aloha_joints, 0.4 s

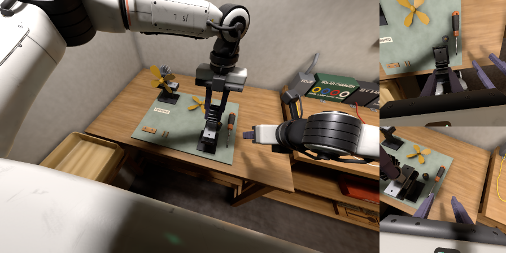R joints 83 50 -94 132 -130 76 74, 456 -139 148, 52 13 -84, 24 -97 0, 56. L joints 107 11 -107 79 -64 83 62, 462 21 199, -13 -2 -99, -1 -100 2, 32. Torso joints 391. Base. Head 15 53. Camera 142 18 551, 58 16 -80, 26 -97 0
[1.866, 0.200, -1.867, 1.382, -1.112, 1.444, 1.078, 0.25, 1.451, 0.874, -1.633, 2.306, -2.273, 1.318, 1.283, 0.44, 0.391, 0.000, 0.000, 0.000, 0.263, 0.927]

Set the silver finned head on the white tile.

[1.842, 0.298, -1.862, 1.490, -1.150, 1.335, 1.084, 0.00, 1.451, 0.873, -1.633, 2.306, -2.273, 1.318, 1.283, 0.44, 0.391, 0.000, 0.000, 0.000, 0.264, 0.926]
